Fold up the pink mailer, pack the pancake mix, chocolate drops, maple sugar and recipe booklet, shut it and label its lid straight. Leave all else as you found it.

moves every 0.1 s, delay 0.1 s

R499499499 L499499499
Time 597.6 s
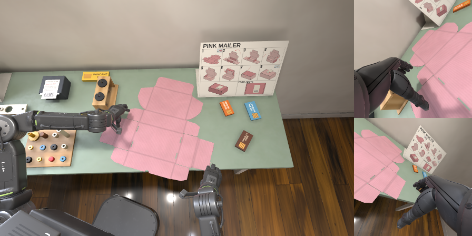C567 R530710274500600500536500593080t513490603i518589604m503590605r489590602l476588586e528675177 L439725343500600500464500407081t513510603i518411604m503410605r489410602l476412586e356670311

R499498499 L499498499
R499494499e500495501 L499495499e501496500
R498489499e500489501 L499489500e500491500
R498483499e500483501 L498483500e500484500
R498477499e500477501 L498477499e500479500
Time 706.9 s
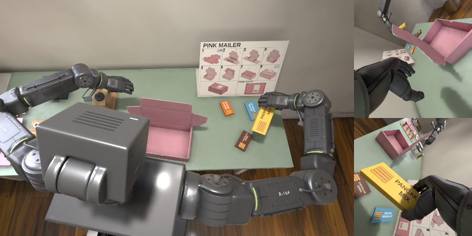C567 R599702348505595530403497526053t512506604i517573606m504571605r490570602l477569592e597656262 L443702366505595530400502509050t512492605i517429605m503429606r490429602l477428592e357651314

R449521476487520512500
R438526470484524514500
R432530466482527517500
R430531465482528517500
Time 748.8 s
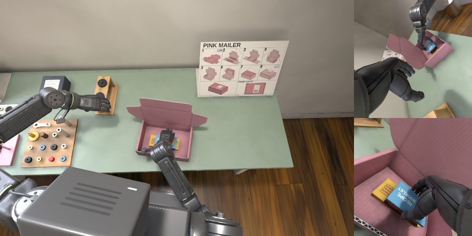C567 R487746323501600502514498599054t512504604i518570605m503570605r489570602l477566591e525713236 L420702345508596526400508500050t512492605i517429605m503429606r490429602l477428592e353647277

R501486499t500498500i500502500m500502500r500502500l500503500 L501505533480481479500
R501475499501500500500t500498500i500502500m500502500r500503500l500503500 L501506534479480479500
R499461498506499499500t500495500i500507500m500507500r500507500l500507500 L501506534479479479500
R496450497512497499500t500494500i500509500m500509500r500510500l500513497 L502507534478479479500
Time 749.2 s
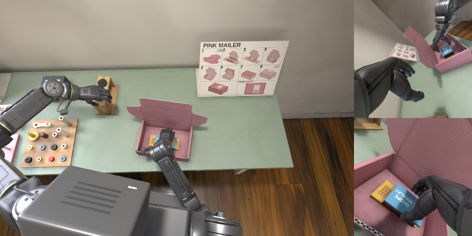C567 R487741323501600502514498599059t512501604i518573605m503573605r489573602l477569592e525713237 L421704355526596507406527477050t512492605i517429605m503429606r490429602l477428592e357652283

R488438496518491501500t500496500m500508500l500512497 L502507533479479479500
R480428496523485505500t500499500e512500500 L502508533478479478500
R474422495526480508500e516499504 L502508533479479479500
R471420495527477509500 L502508533479479479500
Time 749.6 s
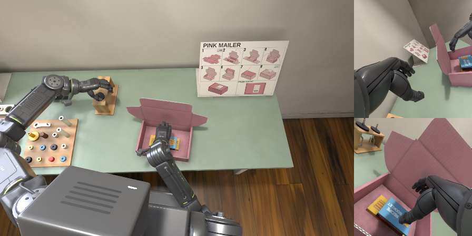C567 R483722323498598521505479598072t512496604i518581605m503582605r489582602l477582589e526713236 L422706365547588493422538450050t512492605i517429605m503429606r490429602l477428592e363659289

R470419495527476510500 L502508533479479479500e529528517
R470420496527476510500 L502508532479479479500e531530515
R473422497525477510500 L503509528478479479500e531531511
R479427500522479508500e521491539 L504509522478479478500e526529505
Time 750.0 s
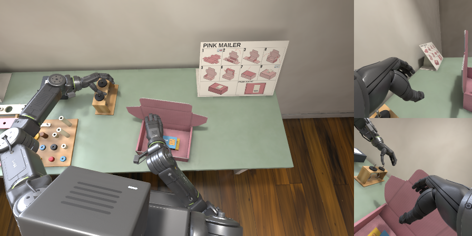C567 R473697323480587545485452587072t512497604i518581605m503582605r489582602l477582589e531712239 L423708376568572487445539426050t512492605i517429605m503429606r490429602l477428592e372666295

R494440505514483505500e533483553 L508508511478479478500e516529494
R512455511505488501500e541476560 L511506501478479478500e506529482
R536474520492495495500e546470560 L516504488478479479500e495530468
R551489526483501490500e561453563 L518502479478479479500e488530459
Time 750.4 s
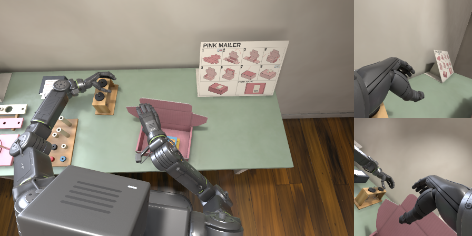C567 R471679326468579552473440576072t512497604i518581605m503582605r489582602l477582589e539709253 L426710380586551489472528408050t512492605i517429605m503429606r490429602l477428592e378675294

R555498526479504488500e577433563 L520500471478479478500e486528453
R550502522481505489500e577425553 L521499467479479478500e486523452
R537501515487505492500e556441533 L522499465479480478500e489520453
Re530465516 L523498465479480478500e490515458
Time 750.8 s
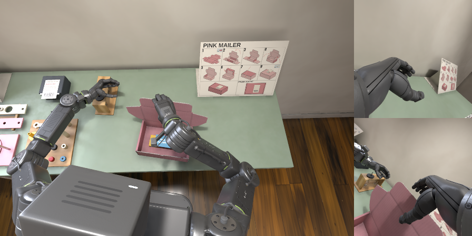C567 R486679333479591535469460586072t512497604i518581605m503582605r489582602l477582589e559692272 L432710373596529501498508400050t512492605i517429605m503429606r490429602l477428592e373684281

L519498469482483481500
L515498475486486485500
L510499484491492490500
hold
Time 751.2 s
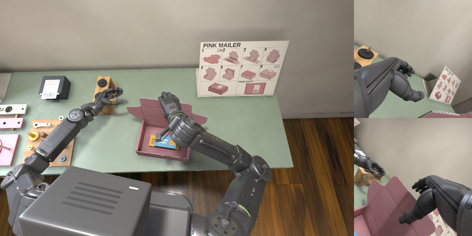C567 R490679334482593532471464589072t512497604i518581605m503582605r489582602l477582589e567683276 L438709364598511515516488402050t512492605i517429605m503429606r490429602l477428592e370687269

hold
hold
L501499498500500500500
hold
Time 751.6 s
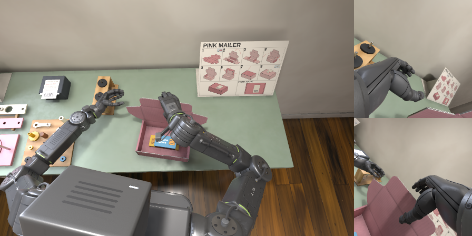C567 R490679335482593532471464589072t512497604i518581605m503582605r489582602l477582589e567683276 L439710363598508517518484403050t512492605i517429605m503429606r490429602l477428592e370688267

hold
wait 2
L501499500
R502500498
hold
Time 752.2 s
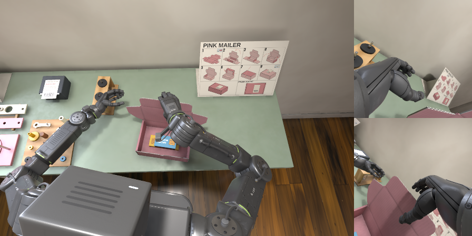C567 R490679335482593532470464589072t512497604i518581605m503582605r489582602l477582589e567683276 L439710363598508517518484403050t512492605i517429605m503429606r490429602l477428592e369687267

hold
R501499499
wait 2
Lt504498500i501497500
Lt526485499i501484498m500491501r500496500l500499499
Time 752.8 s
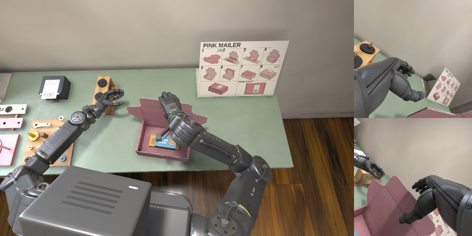C567 R490679335482593532470464589072t512497604i518581605m503582605r489582602l477582589e567683276 L439709363598508517518484403050t512492605i517429605m503429606r490429602l477428592e370687267

Lt543465488i503471492m500472499r499487500l499496499
Lt542447473i504462483m500456490r498470495l494482492
Lt517439462i504468480m500456481r496457482l491476486
Lt492451467i502479484m500471482r497465481l492477484
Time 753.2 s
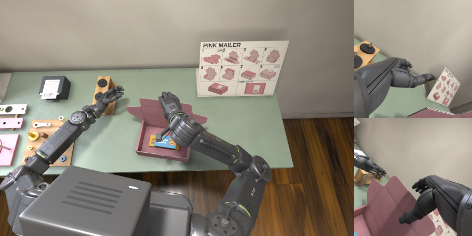C567 R490679335482593532470464589072t512497604i518581605m503582605r489582602l477582589e567683276 L439709363598508517518484403045t561452589i521395595m503393602r488407601l473417588e370687267

Lt484471481m500486489
Lt488489494i500496496m500494494r499493493
Lt495497499r499497497l499498497
Rt504503501i500503499 Ll499498498
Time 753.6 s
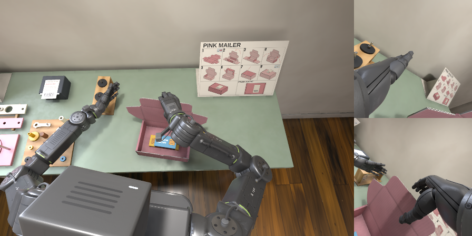C567 R490679335482593532470464589072t512497604i518581605m503582605r489582602l477582589e567683276 L439709363598508517518484403025t549413563i522380582m503372586r486380583l467399574e370687267

Rt528519500i501511497m500508500r500503499
Rt546542489i503527487m500521497r499510498l497504498
Rt544562473i504532480m500538487r497528489l495509495 Ll500498498
Rt515569461i503525483m501534485r497533483l491517487
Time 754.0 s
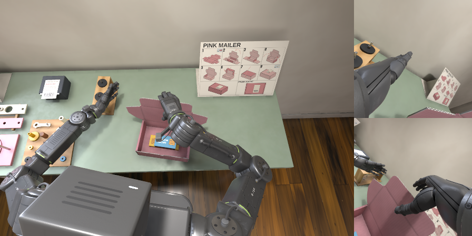C567 R490679335482593532471464589066t539513605i519593602m503591605r489586602l476583588e567683276 L439709363598508517518484403025t547413563i522380582m503371585r485378582l466398573e370687267

Rt489554466m501524484r497526484l492516485 Ll500498498
Rt484530480i501506493r498513490l494512487
Rt492511492i501502497m500505494r499505495l497506493
Rt495504498i501503496l499503496 Ll500499499
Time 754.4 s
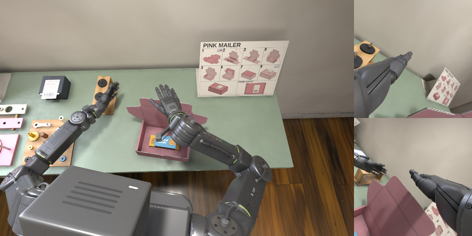C567 R490679335482593532471464589027t552583564i522619584m504626588r485620584l468600576e567683276 L439709363598508517518484403025t547413563i522380582m503371585r485378582l466396571e370687267

R501504498t496502500i500502497r500502498e503499499
R501513499m500501500r500502497e508497496
R501523499m500500501e510498492
R501532498m500500501e509504487
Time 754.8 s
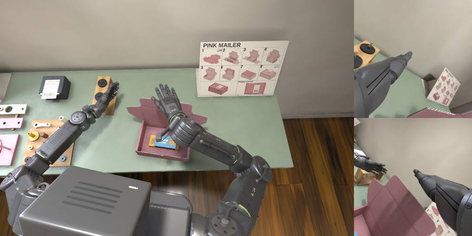C567 R490680335482593532471464589024t548587562i522618584m504629585r485621583l467601574e568683275 L439710363598508517518484403025t547413563i522380582m503371585r485378582l466395570e369687267

R501534497e506508484
R500531497
R500524493r500502497
R499517488
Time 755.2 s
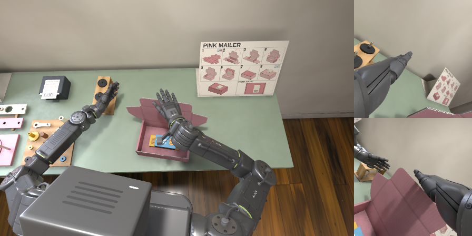C567 R490690334482593532471464589024t547587563i522618584m504629586r485620585l467601574e570685271 L439709363598508517518484403025t547413563i522380582m503371585r485378582l466395570e369687267

R498513481502500500500
R497511475505500500500i500501498
R497513472509500499500i501501498e499519472
R497516471512500498500l500502497
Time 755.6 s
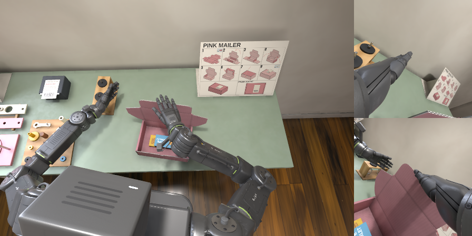C567 R489695329482592535471461587025t547587563i522620582m504629586r486619585l467602574e571689264 L439709363598508517518484403025t547413563i522380582m503371585r485378582l466395570e370687267

R497520471514500497500i501500499
R496524471514501497500i500500499r499502497l499501498
R496529471514501498500i500497502r499502497l499501498
R497533473514501498500i500497502m500500499r499502497
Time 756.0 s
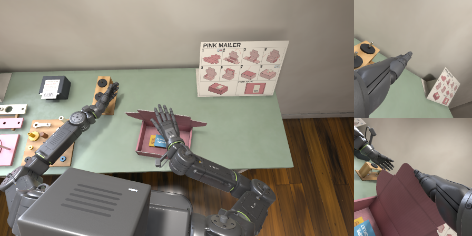C567 R489698322484586548470449581025t547587563i523622580m504629586r486621583l467603572e571694255 L439709363598508517518485403025t547413563i522380582m503371585r485378582l466395570e370687267

R498537477513500498500i500497502r499502497l499500499
R498539483511500497500i499497502l499498501e499508465
R499539489509500497500i499496502r499501497l499499499
R499536493509500498500
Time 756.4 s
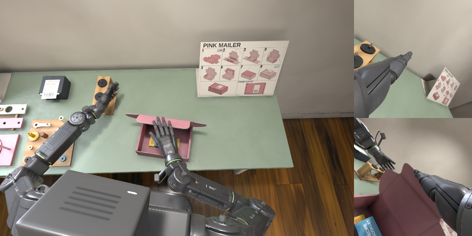C567 R487707314486577563469436571025t547587563i523622580m504629585r485622582l467604571e571698241 L439709363598508517518485403025t547413563i522380582m503371585r485378582l466395570e370688267

R500533494508500498500i500498499r500502497
R500532495507500499500i500499499r501499501l500500498
R500530496505500499500
R500528498i500498502
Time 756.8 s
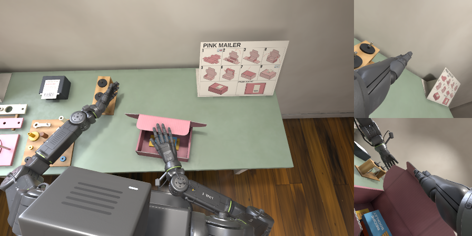C567 R487717312487570570468430564026t547587563i522622577m504629585r485623579l466603569e569700235 L439709363598508517518484403025t547413563i522380582m503371585r485378582l466395570e370687267

R500525499499500500500i500498504m500500501r500500501l500500501
R500521497494500500500r500499501
R500517495490500501500i501497504r500499502l500499502
R500514494487500501500i501497504r500497503l500499502
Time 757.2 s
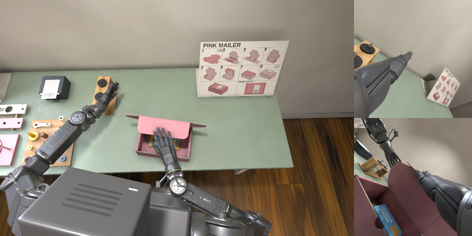C567 R487724312487569571468429563027t547587563i522622578m503631583r485624579l466604568e567701232 L439709363598508517518484403025t547413563i522380582m503371585r485378582l466395570e370687267

R500512495486500501500i500498504r501497504l500499502
R500511497486500501500m501497504r501495506l501498503
R500506497m501496505
R501497498497500500500i500501499l501500501e503498505
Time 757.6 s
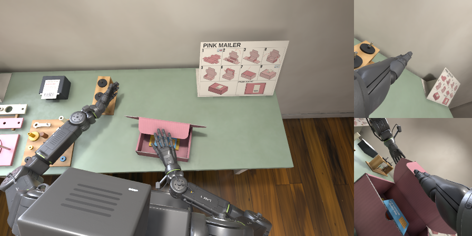C567 R487728310486577562468437571026t547587563i523620582m504632582r485625577l466603571e568701232 L439709363598508517518484403025t547413563i522380582m503371585r485378582l466395570e370687267

R501485499502500500500m500496505r500494507l500501500
R501474501
R502461506498501500500m500497503r500495506
R503448512491501501500m499497503r500496504e507492531
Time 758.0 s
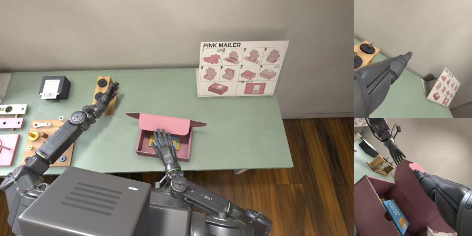C567 R486724310486578561468438572025t547587563i523620581m504629586r486621583l467603572e569700234 L439709363598508517518484403025t547413563i522380582m503371585r485378582l466395570e370687267

R508444518489499505500m499497502
R516448522494497511500m499500500r499497503
R526452527502495518500m500502497r499499501
R536452533509495524500m500503497r500503497
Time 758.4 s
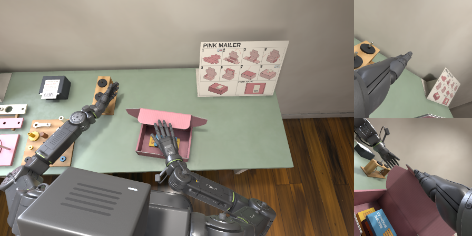C567 R488710315483582554471443577023t547587563i523620581m503626589r486618586l467603572e572697242 L439710363598508517518484403025t547413563i522380582m503371585r485378582l466395570e370687267

R541449538512494528500r500504495
R544448541514494530500r500504496
R547453542512494531500
R550463542508495531500
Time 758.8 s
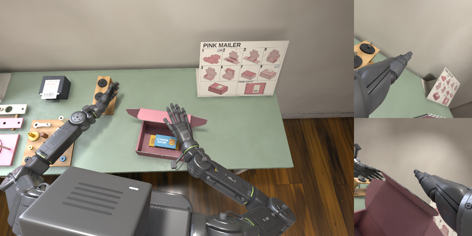C567 R499694326459568560484430569025t547587563i523620581m503629586r485621583l467603572e583688241 L439709363598508517518484403025t547413563i522380582m503371585r485378582l466395570e370687267

R555480540502496530500
R560498538495497530500
R559513533489498529500
R554523528484498529500r500500499
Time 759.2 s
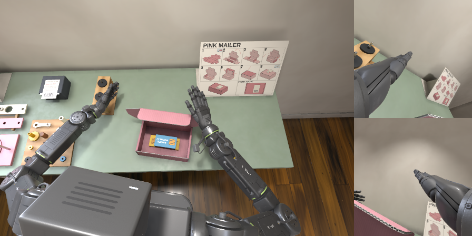C567 R514685339436549560504425566025t547587563i523620581m503629586r485622582l467603572e584687237 L439709363598508517518484403025t547413563i522380582m503371585r485378582l466395570e370687267

R541527522481500528500
R527528516479501528500r500500499
R514527511478502527500 L504499498
R504526507477503527500 L511499497
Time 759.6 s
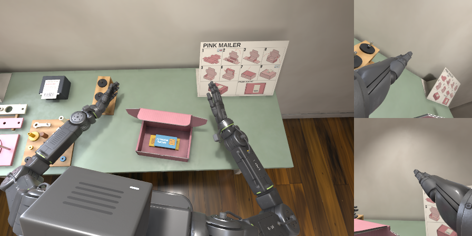C567 R528692347422537551524443578025t547587563i523620581m503629586r485622581l467603572e583688238 L439709363598508517518484403025t547413563i522380582m503371585r485378582l466395570e370687267

R499526504477503526500r500500501 L519499496
R497526503476503526500 L527499495
R498526503476503526500 L531499495
R498525503476503526500 L534499494
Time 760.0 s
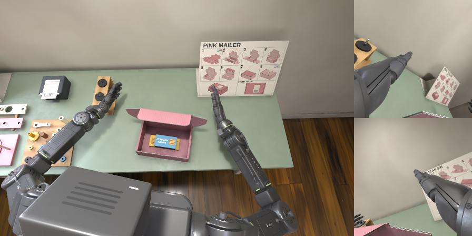C567 R528701349413523545540478589025t547587563i523620581m503629586r485622582l467603572e583688241 L445709362598508517518484403025t547413563i522380582m503371585r485378582l466395570e371688269

R498524503478503524500 L532500495
R498519502482503520500 L527500495
R498514501487502514500 L519500496
L511499497
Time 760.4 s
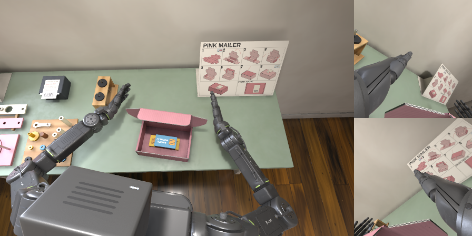C567 R528708351410510543544509589025t547587563i523620581m503629586r485622582l467603572e582688243 L455709361598508517518484403025t547413563i522380582m503371585r485378582l466395570e373688272

hold
hold
hold
hold
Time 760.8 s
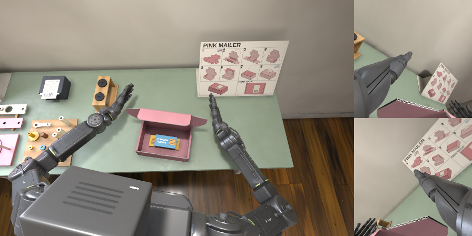C567 R527710351410508543544515588025t547587563i523620581m503629586r485622582l467603572e582687243 L457709361598508517518484403025t547413563i522380582m503371585r485378582l466395570e373688273

R500500499500500500500
hold
L499499499
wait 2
R492498496503500500500 L506499494503500499500
R485497495506500499500 L513498490506500499500
R480497495 L518498489506500499500
R480497497 L518498491
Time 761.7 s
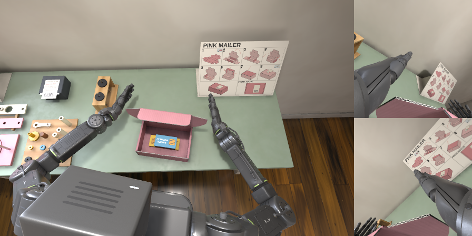C567 R526709350410508544544513589025t547587563i523620581m503629586r485622582l467603572e581689243 L458709360598508517518486403025t547413563i522380582m503371585r485378582l466395570e375690272

R483498499 L515498494
R487499500 L512499496
R490500498 L508499495500499500500
R493500494500501500500 L505500492500498500500
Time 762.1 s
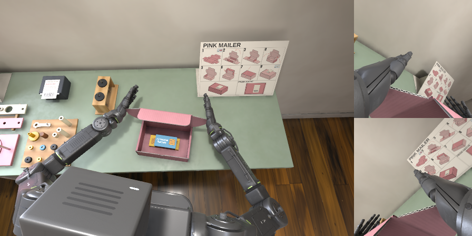C567 R520709350410507544544510589025t547587563i523620581m503629586r485622582l467603572e577693242 L463709358598506517518490402025t547413563i522380582m503371585r485378582l466395570e377693271

R494500489501503501500 L503500488500497500500
R493500485501504501500 L503500484500496499500
R491500483501505501500 L504500481500495499500
R489500482500506501500 L506500480500494498500
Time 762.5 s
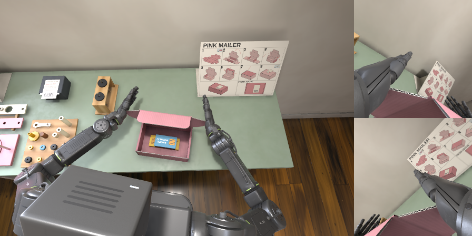C567 R519709348411507545545510589025t547587563i523620581m503629586r485622582l467603572e576694239 L463709356598508519520490402025t547413563i522380582m503371585r485378582l466395570e376692270

R487500483500507502500 L508500479500493498500
R486500483500508502500 L509500480500492498500e506511483
R484501485501508502500e468522476 L511501480500492499500e508512484
R483501486501508501500 L513501482500492499500
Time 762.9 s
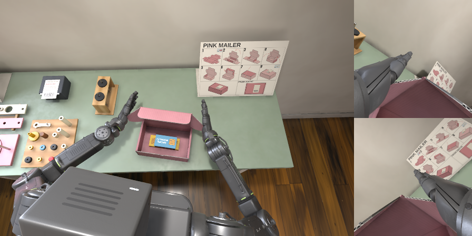C567 R516709342414507550550510586025t547587563i523620581m503629586r485622582l467603572e571699232 L465709350597507525525490404025t547413563i522380582m503371585r485378582l466395570e376693266

R482501489501508501500 L515501484500493499500
R480501491500508501500 L517500486500493498500
R479500494500507501500 L519500488500493498500
R479499497500506501500 L519498491500494499500
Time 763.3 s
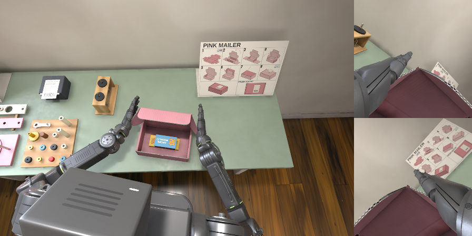C567 R512710339418507557557510582025t547587563i523620581m503629586r485622582l467603572e561705226 L468710345595507532532490406025t547413563i522380582m503371585r485378582l466395570e378697262

R483492502501505501500 L517492497500495499500
R488485506 L513485503
R491484507 L511485505
R493488504 L509489502501499500500
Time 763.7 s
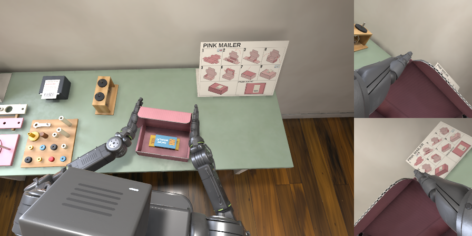C567 R506708339421506561561510578025t547587563i523620581m503629586r485622582l467603572e552709224 L474708344593506537537489408025t547413563i522380582m503371585r485378582l466395570e383700262

R494495495506501500500 L506495493506499499500
R495499487511502498500 L502498485512498499500
R495503478518503497500 L499502478518497498500t500500499e525523451
R494506473522503496500 L497506473522496499500e525520449
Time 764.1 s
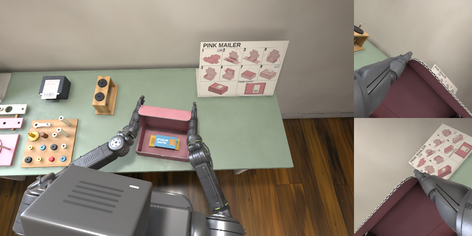C567 R504705340422503562562507578025t547587563i523620581m503629586r485622582l467603572e548710224 L476705344592503538538493408025t547413563i522380582m503371585r485378582l466395570e385701261

R494510469522503496500 L497511469522496499500e515512462
R494513467520503496500 L497515467519497499500e502502479
R494516466514502497500 L498516465514500499500t503501500
R494518466508500498500 L497517465508502499500
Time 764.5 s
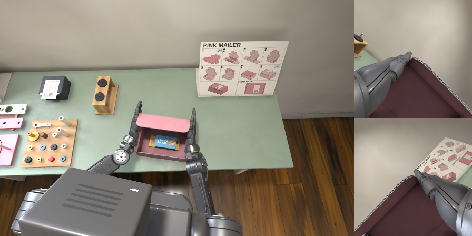C567 R503707331423493564564486576024t547587562i523620581m503629586r485622582l467603572e534711213 L474707335591493542542514410024t546413562i522380582m503371585r485378582l466395570e390706249

R495520467502496500500 L496518465503505499500t502501501
R496520468498492501500 L496519467498508500500
R497521469495489501500t499500501 L496521469495512501500t499500501
R498521471492486501500 L496521472492514501500
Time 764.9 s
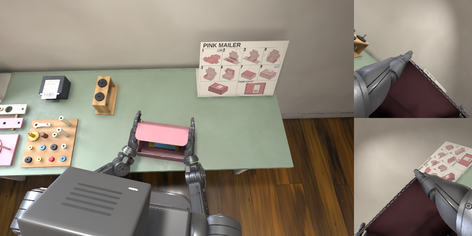C567 R502713320421491560561482577025t548587562i523620581m503629586r485622582l467604571e532708204 L473713324593490537538518409025t549414562i522380582m503371585r485378582l467395570e383702247

R498522475491485501500 L496522475491515502500t498500501l500501501
R499523478490486501500t496501501r500501499 L496522479490515502500l499502502
R499519485491488502500r499501499l498496504 L497518485491512502500
R499512492492491502500t494501501 L499513491492509501500l498503504
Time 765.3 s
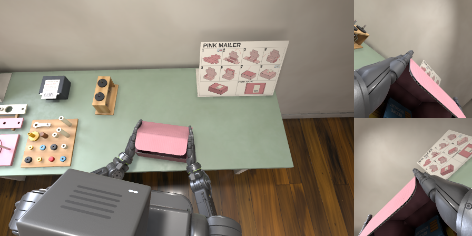C567 R501719312414495551551487585026t550586562i523620581m503629586r486623580l468606568e542706202 L471719317597494525526513404026t552415562i522380582m503371585r486377580l468393566e377698249

R502504497t496501501l498495505 L496506498t494498502l498506507
R509499499r497498502l498495506 L491499502r498502503
R519495500t501500500l498494506e520494501 L481495506t496498500r498503503l498507507
R529493500499498501500t502500500r499498502l498495505e524492500 L472493508t499499499r499502502l497505506
